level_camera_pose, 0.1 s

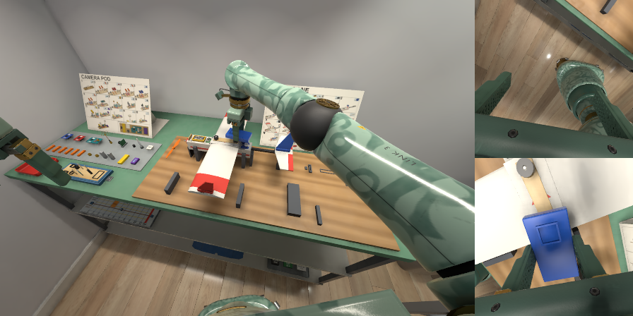R 5 382 502, -1 100 0, 36 1 93, 49. L -379 232 164, 0 100 0, 99 0 14, 110. Base. Head -8 46. Camera 563, 0 72 69, 100 0 0
R501596375499600500536501593049 L405558291500600500599500514110 B500500500 E500500

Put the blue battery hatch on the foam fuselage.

R501596376499600500536501593039 B511502511
